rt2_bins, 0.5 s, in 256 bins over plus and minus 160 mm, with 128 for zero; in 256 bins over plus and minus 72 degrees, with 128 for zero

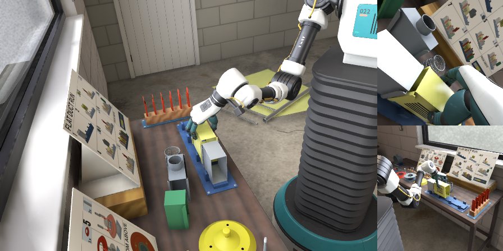R 547 -361 899, -15 -21 -97, 82 -57 0, 48, tips 15 14 124, 24 77 125, 7 77 125, -10 42 56, -22 42 51. Base. Camera 1207 197 1521, -60 -57 -56, -63 77 -10

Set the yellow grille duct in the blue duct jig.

0 130 131 120 128 128 128 167 128 128 128 128 128 128 128 128 128 128 128 128 128 128 128 128 128 128
